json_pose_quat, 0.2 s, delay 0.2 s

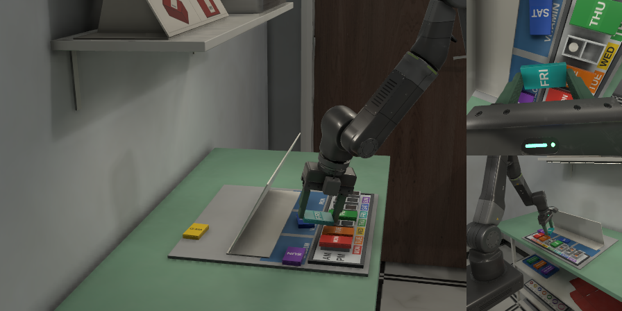R 515 49 72, 24 -12 -96, -93 -33 -19, 69. Base. Camera 350 1448 645, 24 -93 -29, -97 -24 -3
{"arm": {"position": [0.515, 0.049, 0.072], "rotation": [0.023, -0.804, 0.580, -0.133], "gripper": 0.069}, "base": [0.000, 0.000, 0.000]}

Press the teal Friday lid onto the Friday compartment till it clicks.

{"arm": {"position": [0.482, -0.064, 0.065], "rotation": [0.006, -0.739, 0.672, -0.032], "gripper": 0.060}}
